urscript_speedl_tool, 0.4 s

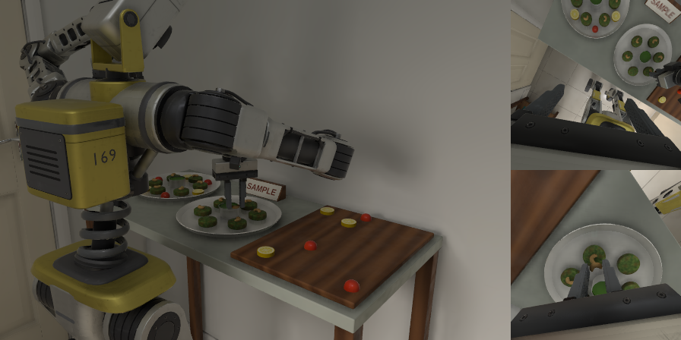R -54 389 1063, 0 100 0, -96 0 -29, 25. L -339 131 1090, 6 99 14, 92 0 -39, 110. Base. Camera 462, 0 27 96, 100 0 0

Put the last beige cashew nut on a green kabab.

speedl(in_tool([-0.081, 0.151, 0.040, 0.00, 0.00, 0.07]), a=5) # right
rq_move(204) # right
speedl(in_tool([0.000, 0.000, 0.000, 0.00, 0.00, 0.00]), a=5) # left
rq_move(0) # left
set_base([0.000, 0.000, 0.000])
